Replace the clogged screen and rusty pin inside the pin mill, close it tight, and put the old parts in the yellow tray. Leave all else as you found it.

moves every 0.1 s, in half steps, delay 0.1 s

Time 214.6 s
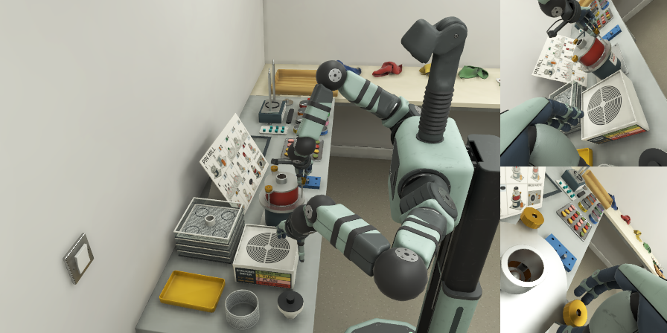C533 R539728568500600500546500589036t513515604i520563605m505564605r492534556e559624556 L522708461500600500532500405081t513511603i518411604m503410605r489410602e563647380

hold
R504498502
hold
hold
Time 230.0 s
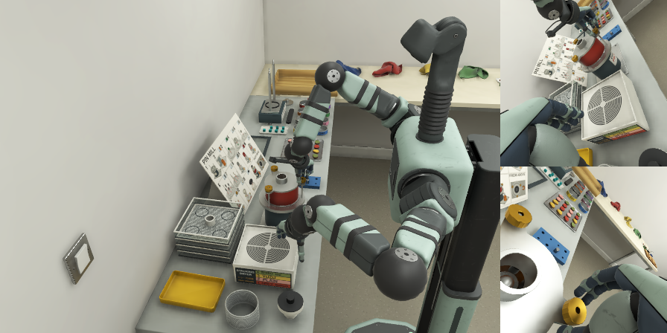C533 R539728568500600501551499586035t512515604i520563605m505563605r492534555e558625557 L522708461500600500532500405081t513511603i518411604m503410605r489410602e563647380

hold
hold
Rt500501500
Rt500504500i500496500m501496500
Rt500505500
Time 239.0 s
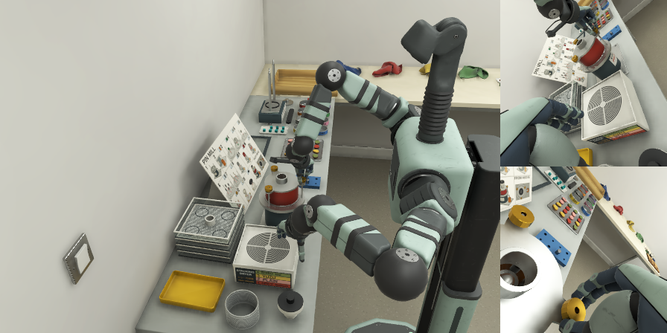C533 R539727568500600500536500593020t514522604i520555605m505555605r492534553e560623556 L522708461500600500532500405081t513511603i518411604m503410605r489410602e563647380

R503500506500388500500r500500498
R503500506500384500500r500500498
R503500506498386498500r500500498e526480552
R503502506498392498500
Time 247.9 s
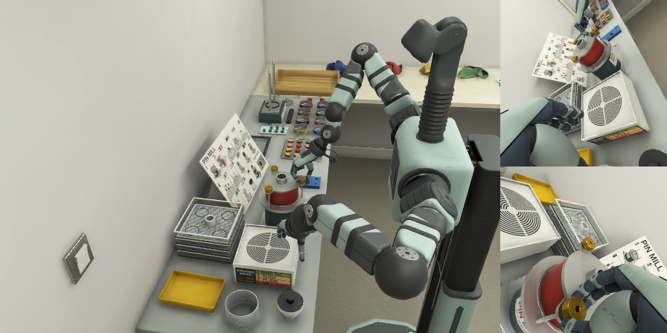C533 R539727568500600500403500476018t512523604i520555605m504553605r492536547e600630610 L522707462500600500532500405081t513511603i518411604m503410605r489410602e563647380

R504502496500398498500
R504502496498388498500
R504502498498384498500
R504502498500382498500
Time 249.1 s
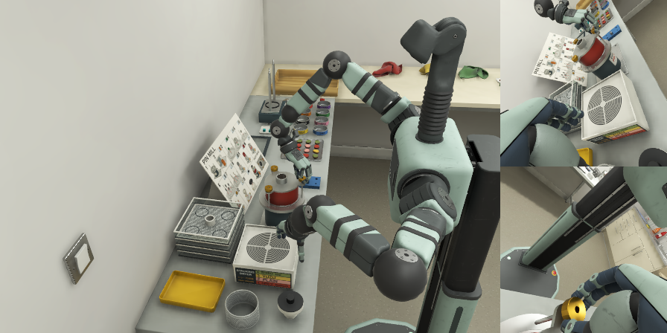C533 R539726567500600500573500432018t512523604i520555605m504553605r492536547e567625580 L522708461500600500532500405081t513511603i518411604m503410605r489410602e563647380

hold
hold
R502498502500500500500
hold
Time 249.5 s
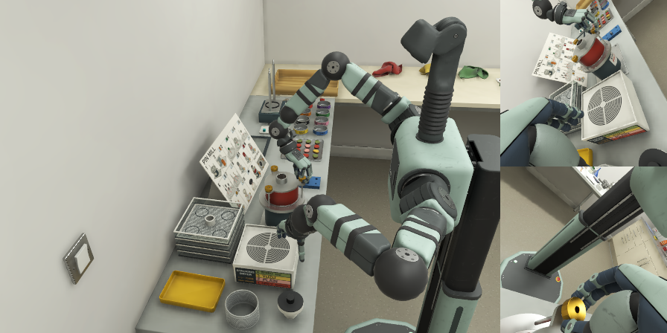C533 R539726567500600500575500434018t512523604i520555605m504553605r492536547e567625579 L522707461500600500532500405081t513511603i518411604m503410605r489410602e563647380

hold
R504486502500516502500
R504474502500538502500
R504466502500566500500e565498580
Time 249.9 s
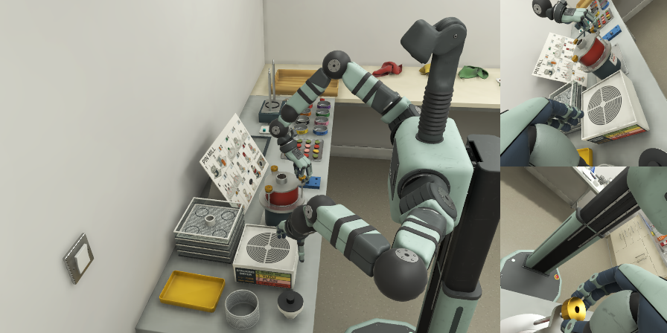C533 R539724567500600500566500425018t512523604i520555605m504553605r492536547e571623583 L522708461500600500532500405081t513511603i518411604m503410605r489410602e563647380

R502470500500590500500
R489476495500604500500
R477484488500606500500
R472492485500606500500
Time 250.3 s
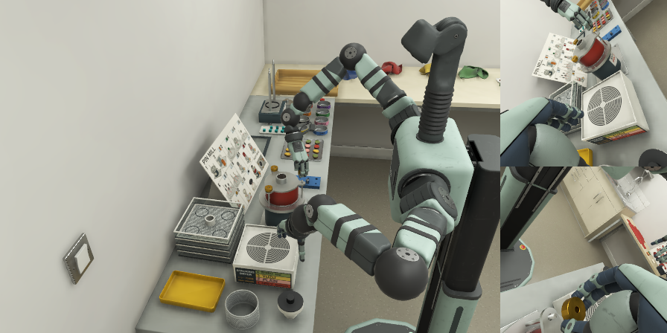C533 R537719567500600501502501400018t512523604i520555605m504553605r492536547e588625601 L522707462500600500532500405081t513511603i518411604m503410605r489410602e563647380

R472498485500606500500
R472500485500606500500
R474502487500602500500
R474508487500580502500e496508504
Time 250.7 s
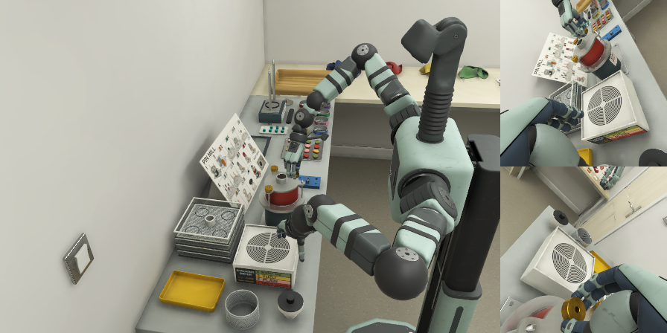C533 R531719563501600500433501426018t512523604i520555605m504553605r492536547e597628607 L522707461500600500532500405081t513511603i518411604m503410605r489410602e563647380

R477514488500554502500
R485522494500526500500
R494528499500508500500
R500530502
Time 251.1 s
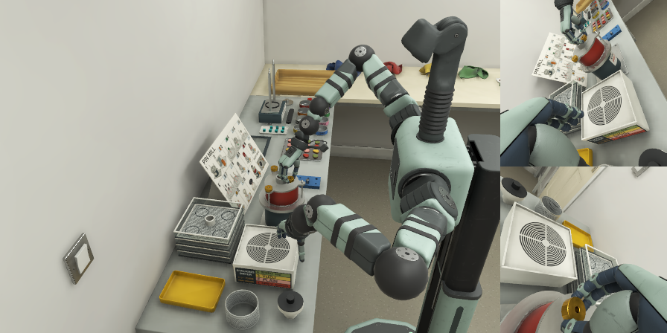C533 R527723562500600500417500445018t512523604i520555605m504553605r492536547e593630607 L522708461500600500532500405081t513511603i518411604m503410605r489410602e563647380

R504526502
R504514500
R504504500
hold
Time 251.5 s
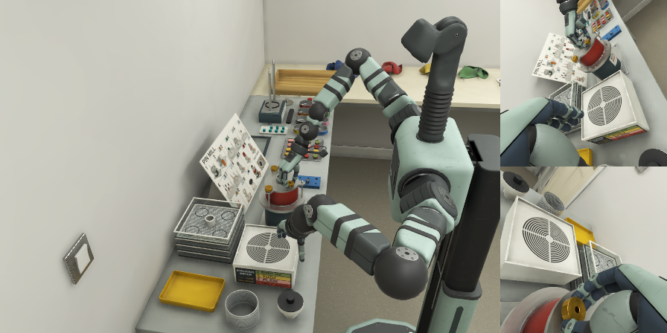C533 R527727562500600500417500445018t512523604i520555605m504553605r492536547e591632607 L522707461500600500532500405081t513511603i518411604m503410605r489410602e563647380

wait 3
R502498500
hold
R502498498
hold
R502498500
hold
R502500500
R502504500
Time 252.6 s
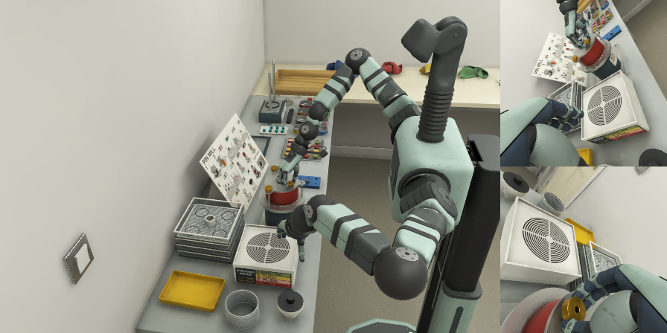C533 R527727562500600500417500444018t512523604i520555605m504553605r492536547e591632607 L522707461500600500532500405081t513511603i518411604m503410605r489410602e563647380

R502508500
R502508500
R502508500
R502498500
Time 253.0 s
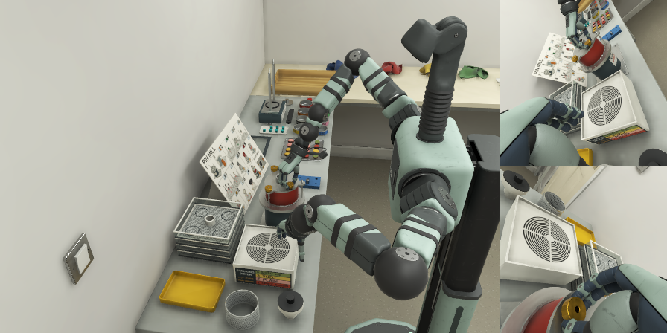C533 R527728562500600500417500444018t512523604i520554605m504552605r492536547e590633607 L522707461500600500532500405081t513511603i518411604m503410605r489410602e563647380

hold
hold
hold
hold
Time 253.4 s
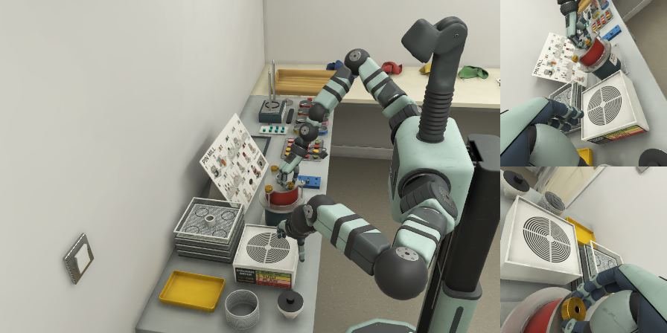C533 R527728562500600500417500444018t512523604i520555605m504552605r492536547e591633607 L522707461500600500532500405081t513511603i518411604m503410605r489410602e563647380

hold
Rt501511497i499494498m500495498
Rt500501500i500499500m500499500
Rt500499500i500501500m500501500
hold
R502500502t500500499i500501500m500501500
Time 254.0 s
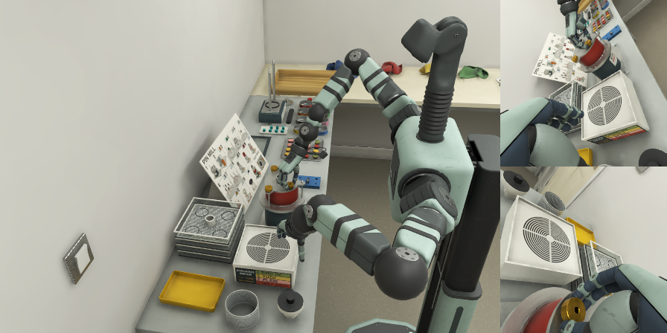C533 R527728562500600500417500444022t512520605i520556605m504554605r492536547e591633607 L522707461500600500532500405081t513511603i518411604m503410605r489410602e563647380

R502498502i500501500m500501500
R502486500t500496500i500505500m500505500
R502472500t500493500i500507500m500509500r500499504
R504460500t500495500r500498505
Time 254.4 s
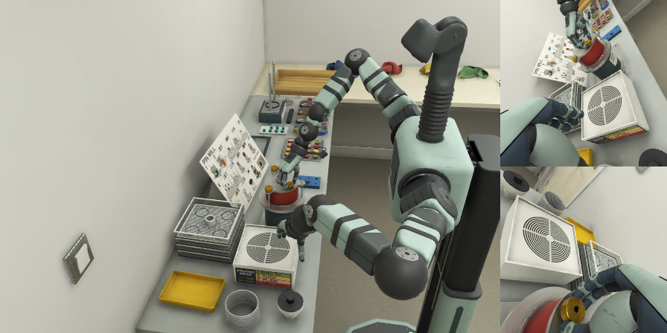C533 R527726562500600500417500444027t512518604i520559605m504557605r492536547e592631607 L522707461500600500532500405081t513511603i518411604m503410605r489410602e563647380

R502458504500504500500t501498500m501505500r500498505
R492468521500516500500r500499504
R480484540500532500500r500500503
R477496549500558500500
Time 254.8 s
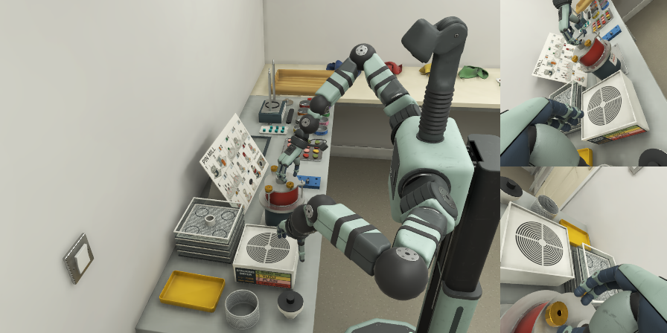C533 R526719565500600500413500451036t513515604i520563605m505564605r492533553e595628607 L522707461500600500532500405081t513511603i518411604m503410605r489410602e563647380

R479500548502582500500
R479500546502594500500r500500501e460478466
R479500544502596500500
R479500546500598500500
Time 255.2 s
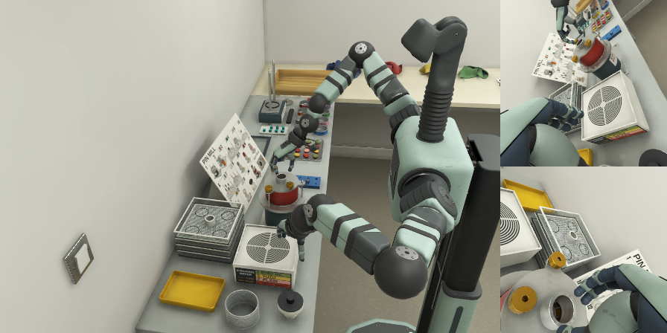C533 R521719575501600500400501507036t513515604i520563605m505564605r492534555e589624601 L522707461500600500532500405081t513511603i518411604m503410605r489410602e563647380

R479498546500598502500
R479500546502598502500
R481500544502594500500
R484500538500574500500
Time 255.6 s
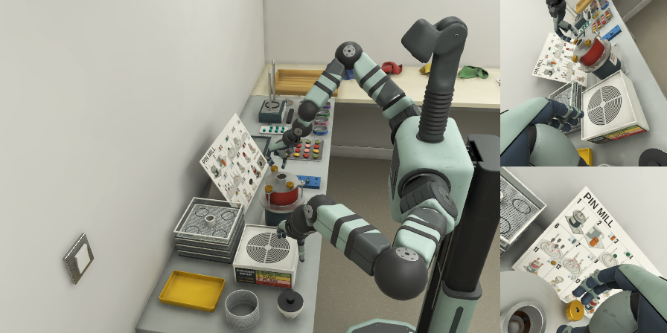C533 R515720584500600500428500569036t513515604i520563605m505564605r492534555e573621585 L522707461500600500532500405081t513511603i518411604m503410605r489410602e563647380

R489500531500550502500
R496500521500524502500
R501498508500508500500
hold
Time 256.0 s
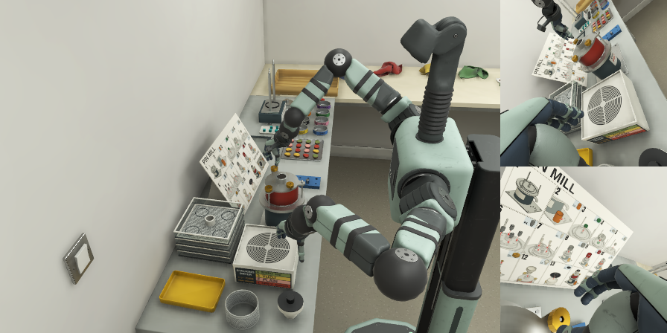C533 R513720590500600500452500588036t513515604i520563605m505564605r492534555e569623581 L522707461500600500532500405081t513511603i518411604m503410605r489410602e563647380

hold
R506510499
R508522501
R508528501e489522507
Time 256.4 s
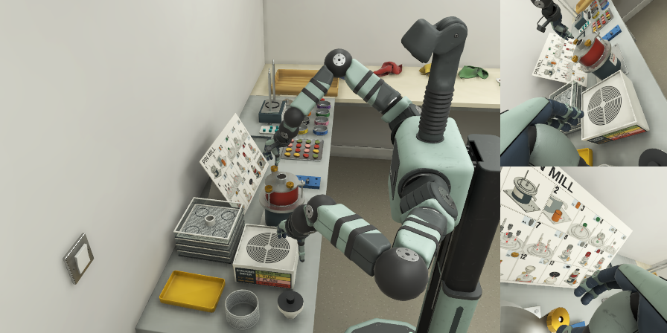C533 R513721589500600500452500588036t513515604i520563605m505564605r492534555e568624582 L522707461500600500532500405081t513511603i518411604m503410605r489410602e563647380

R506526501
R504524502
R502520502
R502512500
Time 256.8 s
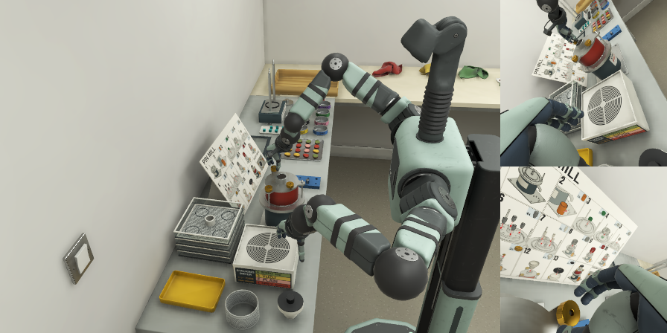C533 R514727590500600500452500588036t513515604i520563605m505564605r492534555e566628582 L522707461500600500532500405081t513511603i518411604m503410605r489410602e563647380

R502504500
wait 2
Rt500501500i500498500m500498500
Rt500505500i500495500m500495500
R504498502500498500500i500495500m500495500
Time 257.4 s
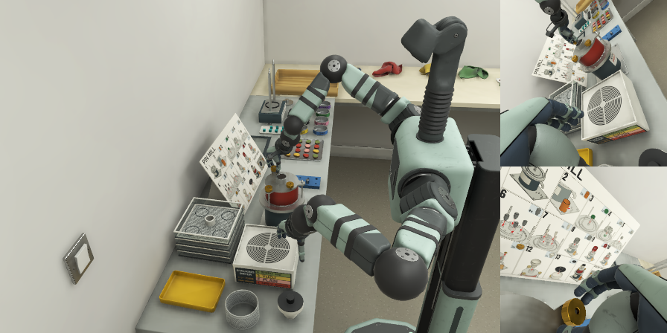C533 R514728589500600500452500588034t513516604i520562605m505563605r492534555e566628582 L522707461500600500532500405081t513511603i518411604m503410605r489410602e563647380

Ri500495500m500495500
Rt500503500i500495500m500495500
R502500500500498500500t500503500i500495500m500495500
Rt500499500i500495500m500495500
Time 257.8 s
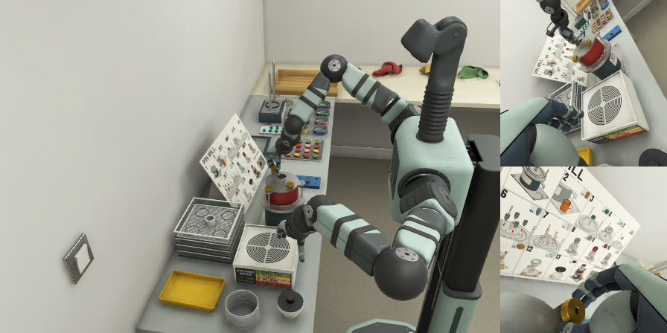C533 R514728590500600500451500587024t513520604i520556605m505556605r492534555e566628583 L522707461500600500532500405081t513511603i518411604m503410605r489410602e563647380

Rt499500500i500499500m500499500
R502500500500498500500t500511498i499495498m500495498r500500499
R502500500500494500500t502522494i498490497m499491496r500500498
R504498500500488500500t503528490i498487495m499487494r500500497
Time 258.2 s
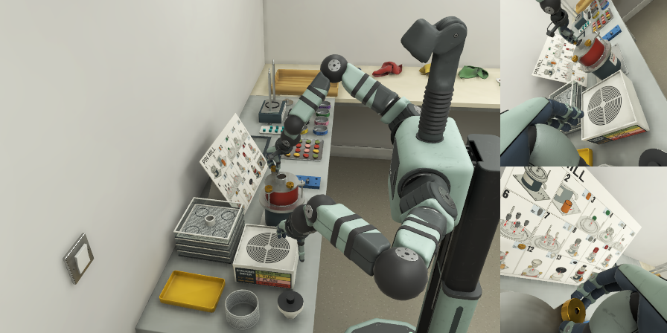C533 R514728589501600500449500586020t513521604i520554605m505554605r492534554e567628583 L522707461500600500532500405081t513511603i518411604m503410605r489410602e563647380

R504498502500482502500
R502500502498472502500t503527490i498485495m500486494r500500498
R502500502498460500500t502527490r500500498
R502500500500446500500r500500498
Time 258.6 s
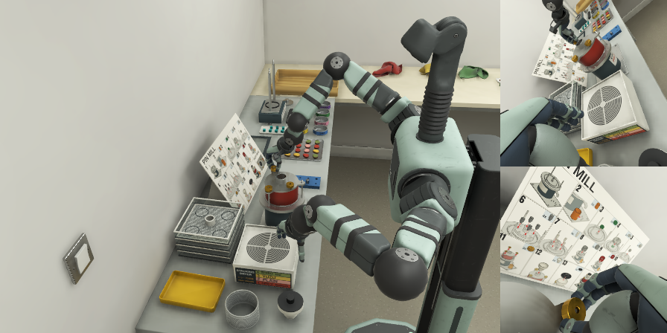C533 R514728590500600500433500574018t513522604i520554605m505552605r492534552e571627588 L522707461500600500532500405081t513511603i518411604m503410605r489410602e563647380

R502500500500432500500t502524491i498486495m500489495r500500498
R502500498498418500500t501519494i499489497m500492497r500500498
R502500498498406500500r500500498
R502502498498396500500t501520493i498488496m500491496r500501498e563530562
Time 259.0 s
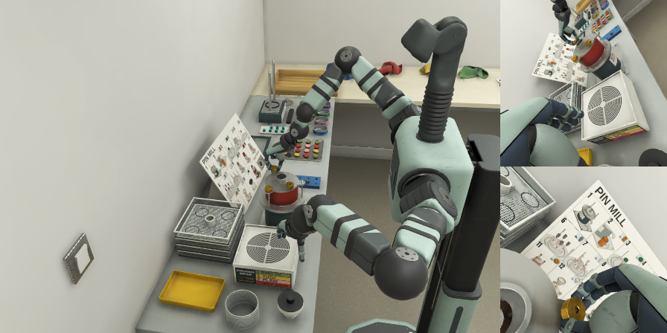C533 R514728590500600500404500528019t513522604i520554606m505553605r492534549e584628600 L522707461500600500532500405081t513511603i518411604m503410605r489410602e563647380

R502502496500388500500t501523491i498486495m500489495
R502500496500382500500t501520493i498488496m500491496
R502500498500380500500t502523492i498487496m499490496r500501499
R502500498500380500500t503526490i497486495m499488495
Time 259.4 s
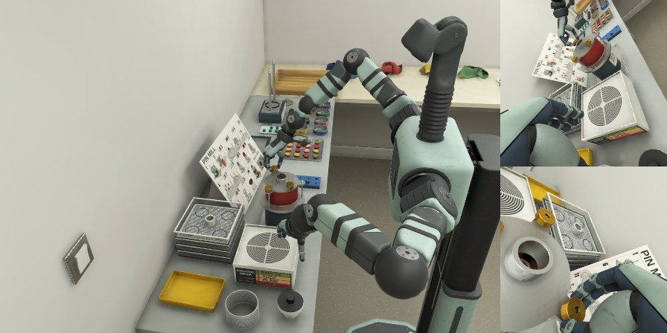C533 R514728590500600500414500449019t513522604i520554605m506553605r492535548e588633606 L522707462500600500532500405081t513511603i518411604m503410605r489410602e563647380

R504498498500382500500t503527490i497485495
R504498500500382500500r499501500
R504498500498382500500t502527490
R504498500500382500500
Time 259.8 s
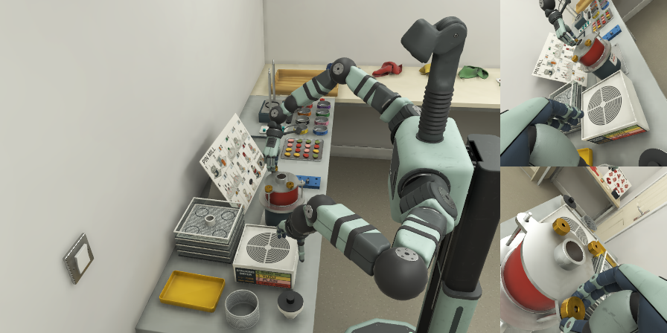C533 R514728589500600500483500402018t514523604i519555606m505552605r491536547e574641599 L522707461500600500532500405081t513511603i518411604m503410605r489410602e563647380

R504498502500382500500
R504498502500382500500
R504498504500382498500t500525490i498482494m499487494
R504496504502384500500e449546433
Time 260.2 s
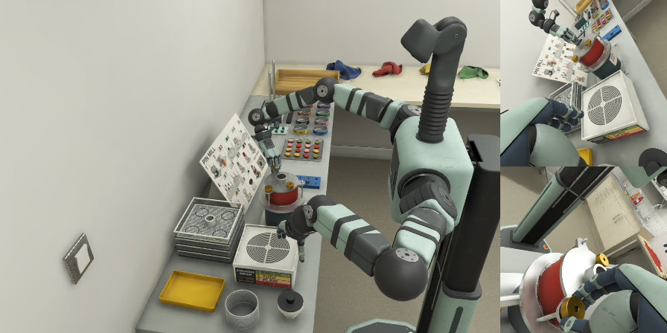C533 R514728589500600499563500423018t514524604i519556606m505553605r491536547e560654588 L522707461500600500532500405081t513511603i518411604m503410605r489410602e563647380

R504496504502384500500
R502496504502384500500
R501496506502382500500
R501496506500400500500
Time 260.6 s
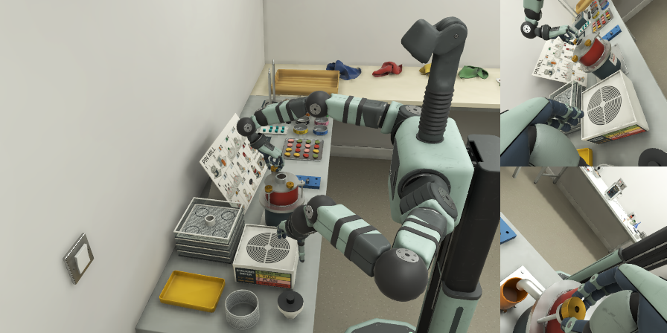C533 R514728589501600500600499507018t512524604i519555606m504553606r491536547e553657575 L522707461500600500532501405081t513511603i518411604m503410605r489410602e563647380

R501496506500428500500
R501496506500460502500
R500496504500484502500
hold
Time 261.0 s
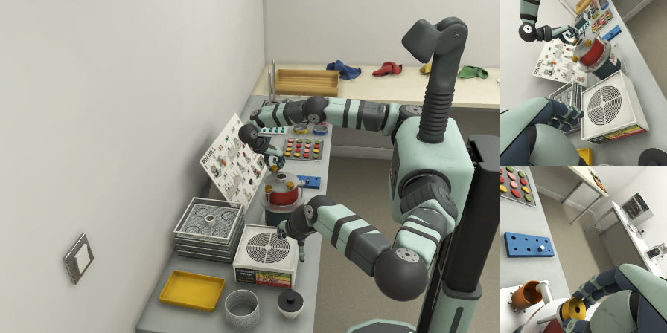C533 R514728589501600500594499533018t511524604i519555606m504553606r491536547e551658569 L522707461500600500532500405081t513511603i518411604m503410605r489410602e563647380

hold
Rt503523491i499484494
R502496502t501512497i500492498m501493498
R502496502500506502500t500499500i499500500m500499500
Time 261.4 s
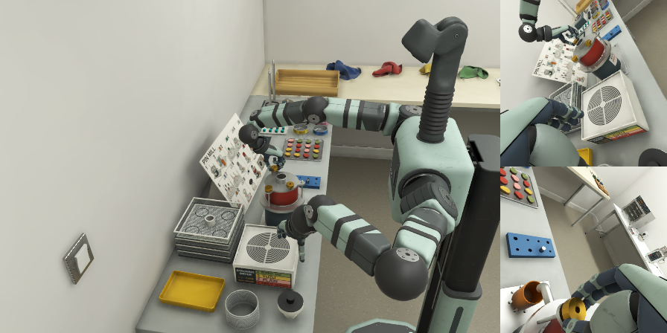C533 R514728589501600500594499533018t511523604i520555606m504554606r491536547e551658569 L522707461500600500532500405081t513511603i518411604m503410605r489410602e563647380

R502496502i499501500m500501500
R502498502500510502500i499501500
R504498500500518502500t500500499m500500499
R504498500500532502500t500499500i500501500m500500499
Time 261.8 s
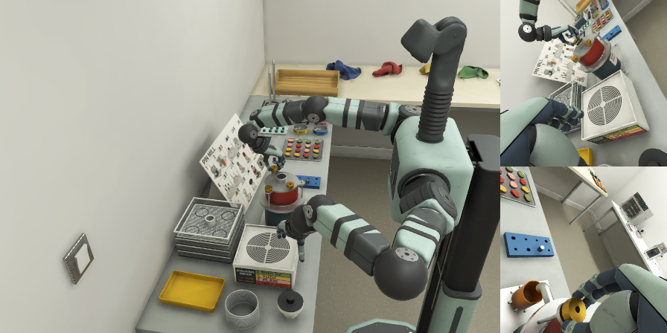C533 R514728589501600500596499527023t511522604i519558606m504556606r491536547e551657570 L522708461500600500532500405081t513511603i518411604m503410605r489410602e563647380

R502498500500564502500t501495500i500505499m500505499r500500501
R502498500500598502500t501491500i500508499m500508499r500499504
R504498500500614502500t501494500m501508499
R504500500500618500500t501498501i501502500m501503500r500499505
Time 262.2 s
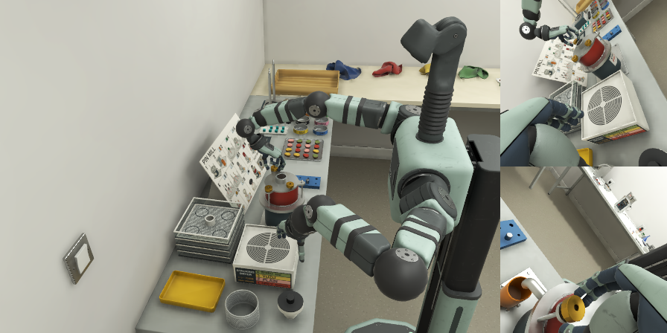C533 R514728589500600500594500467037t512515604i519565605m504564605r491535550e555656579 L522708461500600500532500405081t513511603i518411604m503410605r489410602e563647380

R504500500500618500500i501499500r501499504
R502500502500616502500t501501500i501498500r501499504
R502498502500614502500m500499500
R502498500500616500500
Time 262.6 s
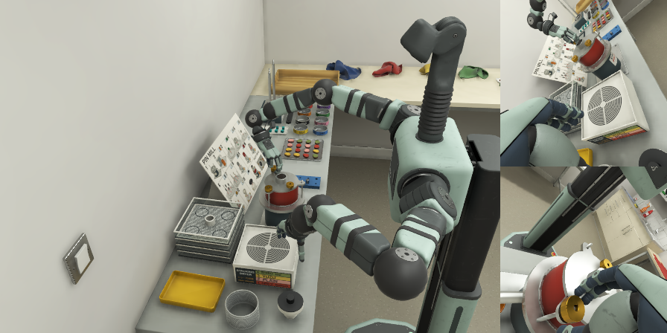C533 R513728589500600500537500407036t513516604i520564605m505564605r492534555e564648592 L522707461500600500532500405081t513511603i518411604m503410605r489410602e563647380

R504498500500616500500
R502500500500616502500
R502500500500616502500
R502500500500616500500
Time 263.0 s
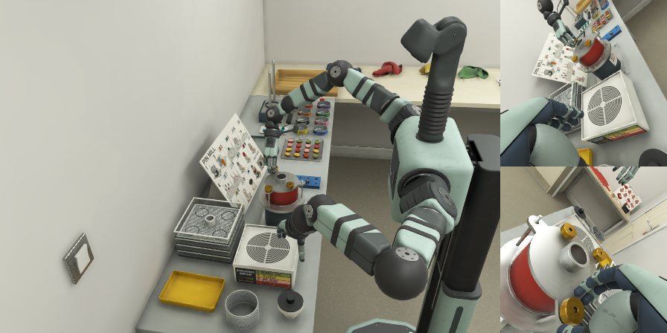C533 R513728589500600500455500411035t513516604i520564605m505563605r492534555e579637602 L522707461500600500532500405081t513511603i518411604m503410605r489410602e563647380

R502500500500616500500e563474529
R502500500502616500500
R502500502502616500500
R502498502502616500500
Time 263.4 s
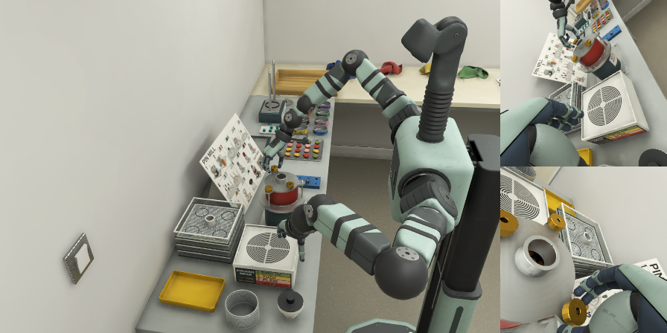C533 R514728590501600500403501474035t513516604i520563605m505563605r492534555e589632606 L522707461500600500532500405081t513511603i518411604m503410605r489410602e563647380

R502498502502612500500
R502498500502606502500e440480448
R502498500502602502500
R502498502502602500500
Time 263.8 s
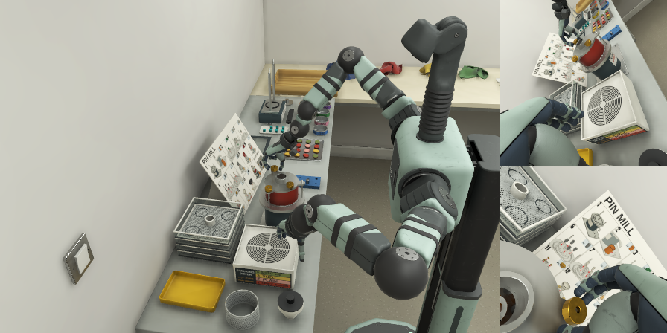C533 R514728590500600500417501556035t513516604i520563605m505563605r492534555e579627596 L522707461500600500532500405081t513511603i518411604m503410605r489410602e563647380

R502496502502594500500
R502498500502576502500
R504498500502550502500
R504500502500524500500
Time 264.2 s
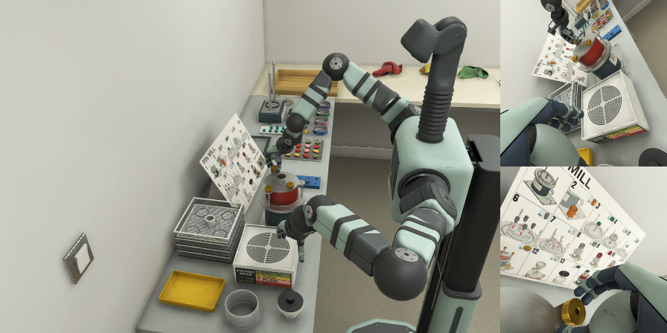C533 R514728589500600500452500587035t513516604i520563605m505563605r492534555e567628583 L522708461500600500532500405081t513511603i518411604m503410605r489410602e563647380

hold
hold
hold
hold
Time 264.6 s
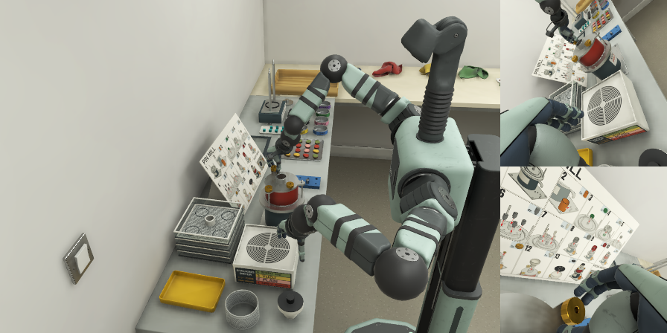C533 R514728590500600500452500588035t513516604i520563605m505563605r492534555e566628582 L522707461500600500532500405081t513511603i518411604m503410605r489410602e563647380

R502498500500498500500t500501500i500498500m500499500
Rt500504500i500495500m500495500
Ri500494500
R502500502500498500500t500504500i500494500m500495500
Rt500504500i500494500m500495500
